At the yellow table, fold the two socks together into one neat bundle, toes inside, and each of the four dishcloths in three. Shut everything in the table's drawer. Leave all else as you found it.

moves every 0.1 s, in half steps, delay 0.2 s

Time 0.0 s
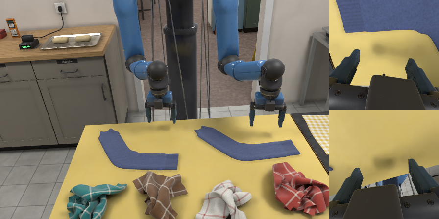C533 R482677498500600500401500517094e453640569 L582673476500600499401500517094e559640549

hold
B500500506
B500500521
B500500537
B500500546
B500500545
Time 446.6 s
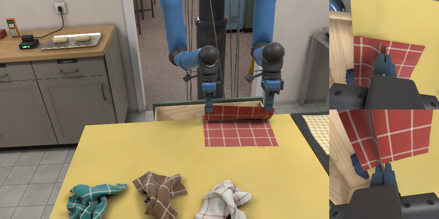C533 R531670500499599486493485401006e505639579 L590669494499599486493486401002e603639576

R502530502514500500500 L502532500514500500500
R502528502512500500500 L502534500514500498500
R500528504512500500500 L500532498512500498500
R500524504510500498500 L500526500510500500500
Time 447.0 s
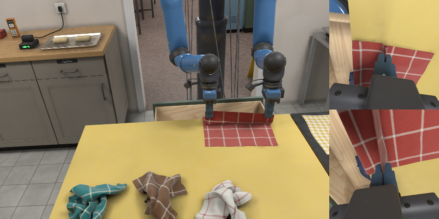C533 R532677501500600496492496400006e506639576 L590676493500600496492496400002e602638572

R502516504506500498500 L500518502506500500500
hold
L500502500
hold
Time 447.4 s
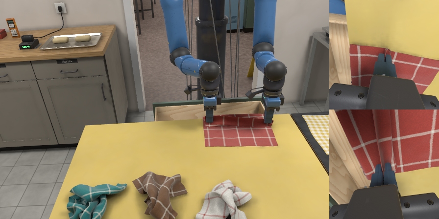C533 R532683501501600503492503400006e506638574 L590683493501600503492504400002e602637569

hold
R498490500498500500500 L500488500
R498478502496500500500 L500474502496500500500
R500466504494500502500 L500464506492500500500
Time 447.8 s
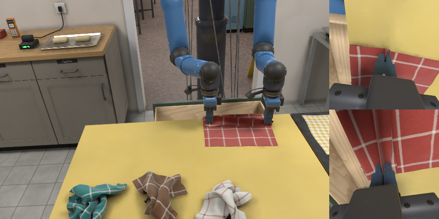C533 R532682501501600503492503400006e506638574 L590683493501600503492503400002e602637569

R500460506490500502500 L500458512492500500500
R500460508488500500500 L500456516490500500500
R500464512488500500500 L500460518488500502500
R500468512488500502500 L500464518486500502500
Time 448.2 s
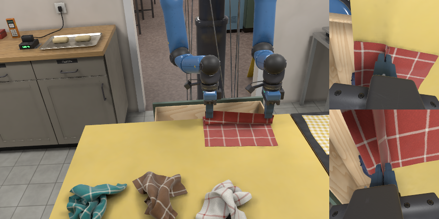C533 R532675502500600497492497400006e506639577 L590674495500600497492497400002e602638573

R500470514486500502500 L500468522486500500500
R502470524482500502500 L502470528482500500500
R502470532478500502500 L502472536478500502500
R502476538480500500500 L502476540480500502500
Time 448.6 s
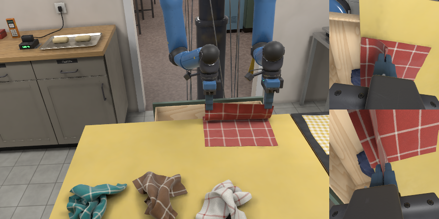C533 R532667505499599486492486401006e504640584 L590666499499599486492486401002e603640582

R502484540484500500500 L502484542486500500500
R502500536 L502500540494500500500
R502514532502500500500 L502512534
R504520524506500500500 L502518524504500500500
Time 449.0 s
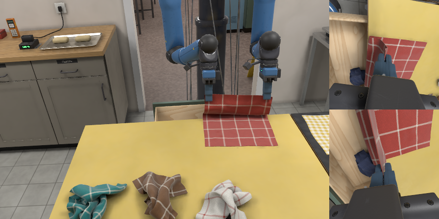C533 R532663514498596472492472404006e500642595 L591662508498596473492473404002e606642595

R502518516506500500500 L502516518506500500500
R500510508 L502510510
R500504504
hold
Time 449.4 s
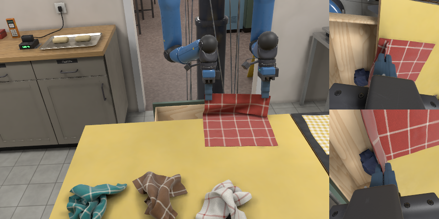C533 R533667518498597476492476403006e499642597 L591665514498597476492476403002e607642599

hold
hold
hold
hold
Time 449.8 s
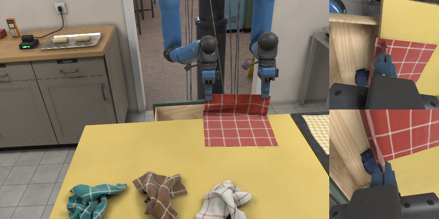C533 R533667519498597476492476403006e499642597 L591665514498597476492476403002e607642599

hold
hold
hold
hold
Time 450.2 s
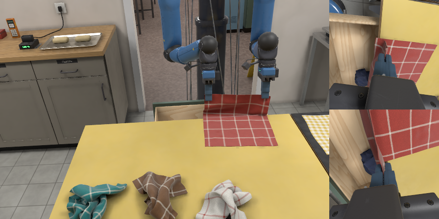C533 R533667519498597476492476403006e499642597 L591665514498597476492476403002e607642599

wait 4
R500500492 L500498492
R500500484 L498498482
R498502476502500500500 L498500472502500500500
R498504472504500500500 L498502466504500500500
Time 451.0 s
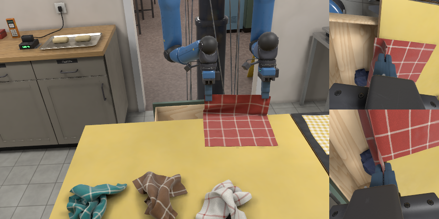C533 R533667518498597476492476403006e499642597 L591665512498597476492476403002e606642598

R498506472506500500500 L498502466506500500500
R500508474506500498500 L498500468506500500500
R500510476506500498500 L500502470506500500500
R498512478508500500500 L500508472508500498500
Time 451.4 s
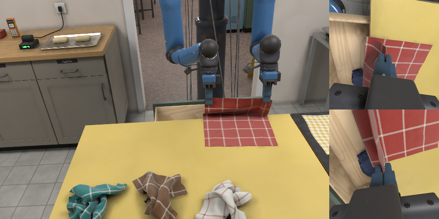C533 R533669511499598480492480402006e502641590 L591666504498598480492480402002e605641588

R498514480512500500500 L498516474510500498500
R498518480514500500500 L498522476512500500500
R498520482514500498500 L498528478514500500500
R498522484514500498500 L500530480516500498500
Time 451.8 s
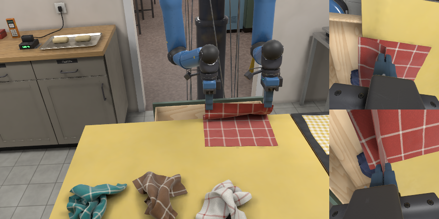C533 R532671507499599487492487401006e504640585 L590669499499599487492487401002e603640581

R498522486516500500500 L500528484516500498500
R500522488516500500500 L498528486514500500500
R498522488516500498500 L498530488514500500500
R498522490514500498500 L500530490516500498500
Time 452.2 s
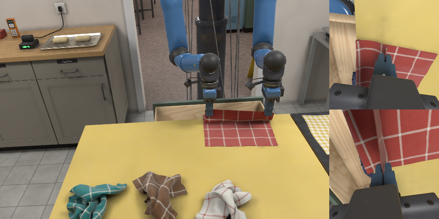C533 R532677503500600499492499400006e506639578 L590675495500600499492499400002e602638573

R500518494512500500500 L500524492512500498500
R500514496508500500500 L500516496508500500500
L500508500
L500502502502500500500
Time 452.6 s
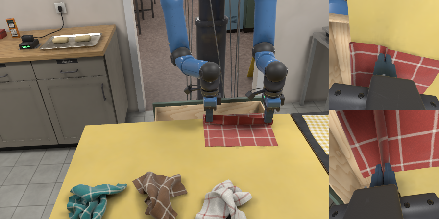C533 R532682501501600510492510401006e507637571 L590682493501600510492510401002e601636565

R500498502500500500500
hold
L500498500
R500492502496500500500 L500490502496500500500
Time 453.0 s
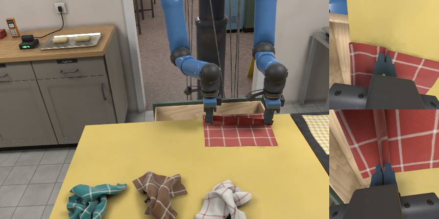C533 R532682501501599510492510401006e507637570 L590682493501599510492510401002e601636565

R500482504490500500500 L500480508490500500500
R500474510484500500500 L500470516486500502500
R500468514482500502500 L500462522482500502500
R502468518482500502500 L502464524482500500500
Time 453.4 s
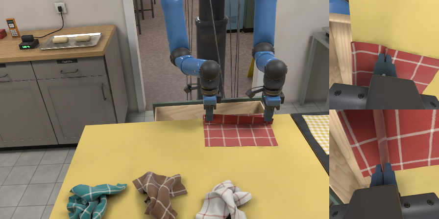C533 R532679502501600505492505400006e507637572 L590679494501600505492505400002e601636567

R502470520482500502500 L502468524484500500500
R500472520484500502500 L502470526484500502500
R502476522486500500500 L502474528484500502500
R502476528484500500500 L502476532484500500500
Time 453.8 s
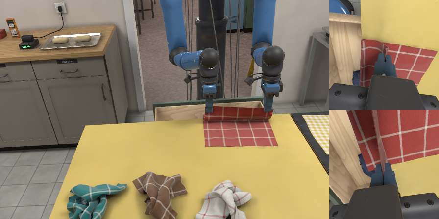C533 R532671506499599489492489401006e505640583 L590670500499599490492490401002e603640580

R504476532484500502500 L502476534484500500500
R504480536486500502500 L502478538486500502500
R502484538488500500490 L502482538488500502500
R502494534 L502494536494500500500
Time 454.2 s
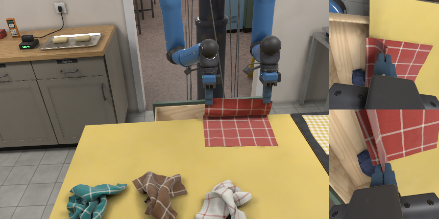C533 R533666513498597478492478403006e501641592 L591665508498598478492478403002e605641592

R502504528 L502504532
R500512520504500500500 L500512522504500500500
R500514512506500500500 L500516514506500500500
R500510504 L500512506
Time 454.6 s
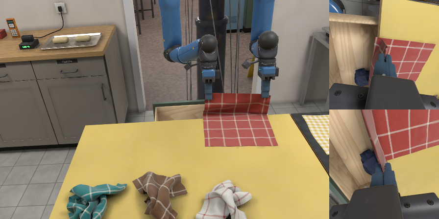C533 R533666519498597475492475403006e499642597 L591665514498597476492476403002e607642599

hold
hold
hold
hold
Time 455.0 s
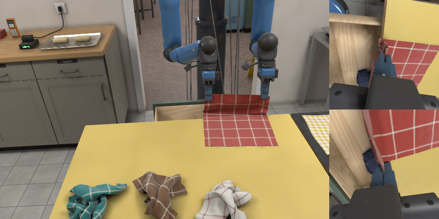C533 R533668520498597478492477403006e498642598 L591667515498598478492478403002e607642600

hold
hold
hold
hold
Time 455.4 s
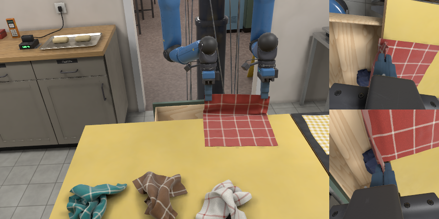C533 R533668520498597478492477403006e498642598 L591667515498598478492478403002e607642600

R500504496502500500500 L500504496502500500500
R500508492504500500500 L500508490504500500500
R498510486508500500500 L500512484506500500500
R498512482510500498500 L498514480508500498500
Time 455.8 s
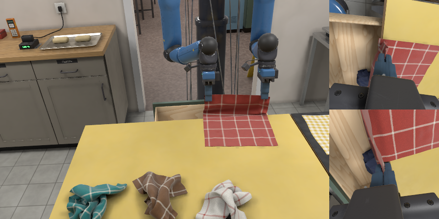C533 R533669519498598479492479403006e499642597 L591668514498598480492480402002e606642598

R498514482510500498500 L498516478510500498500
R500514484510500500500 L498516478510500500500
R500512482510500500500 L500514478510500500500
R498512482510500500500 L500514480510500500500
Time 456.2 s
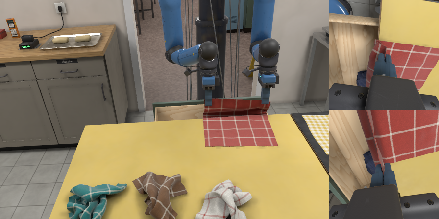C533 R533672516499599486492486401006e501641593 L591671510499599486492486401002e605641593

R498510488508500500500 L500512484508500500500
R500506492 L500508490
R500504496502500500500 L500502496502500500500
L500500500
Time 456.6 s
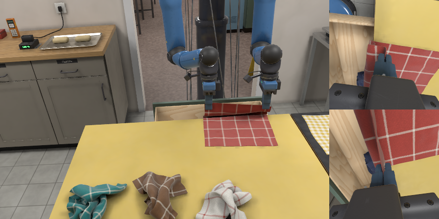C533 R532674512499600492492492401006e503641587 L591674506499600492492492401002e604641585

hold
hold
hold
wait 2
R500502496502500500500 L500502496502500498500
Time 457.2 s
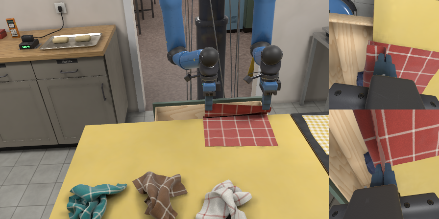C533 R532675512499600493492493401006e503641586 L591674505499600493492493401002e604641584

R500506490504500498500 L500506490506500498500
R498510484506500498500 L498512482508500500500
R498512482508500500500 L498514478508500500500
R498514482510500500500 L498514478508500500500
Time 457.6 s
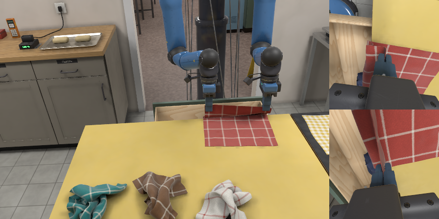C533 R532676510500600496492496400006e504640584 L591676503500600497492497400002e603640581

R498514480510500500500 L500516478508500500500
R500512480508500500500 L500514478508500500500
R500512482508500498500 L498514478508500498500
R498514482508500498500 L498514480510500498500
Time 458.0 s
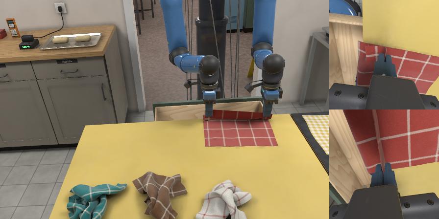C533 R532679506500600503492503400006e505639579 L590679499500600502492502400002e603639575

R498514482508500500500 L498514480510500500500
R500510484506500500500 L498510484506500500500
R500506490504500500500 L500508488504500500500
R498502496
